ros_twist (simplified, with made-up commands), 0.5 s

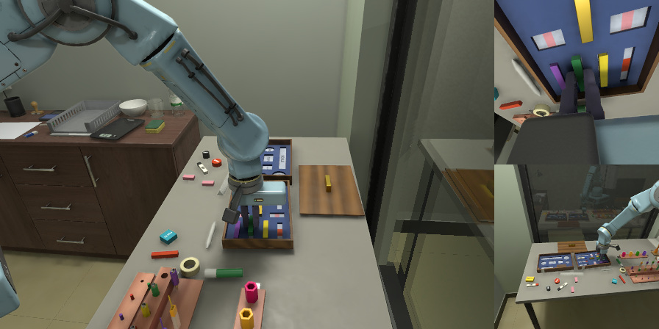R 589 -218 36, 0 0 -100, 69 -72 0, 9. Camera 241 -637 486, 56 66 -50, 74 -67 -6

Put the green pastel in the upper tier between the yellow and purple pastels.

twist: {linear: {x: 0.001, y: 0.001, z: -0.014}, angular: {x: 0.00, y: 0.00, z: 0.00}}
gripper: {position: 0.007}
